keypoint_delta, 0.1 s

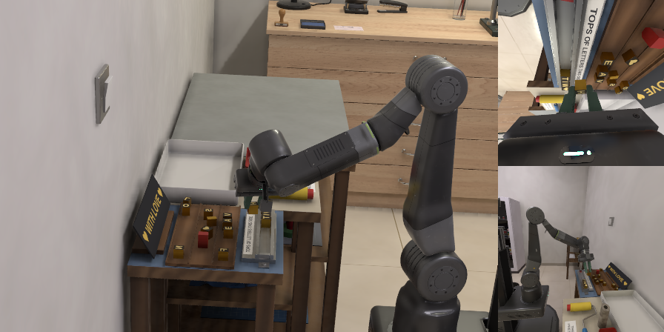R 46 825 1729, -12 81 57, -98 -1 -19, 21. Base. Camera 1711, 2 39 92, 100 -4 0

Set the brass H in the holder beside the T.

R511511499520500495535501510 B500500500
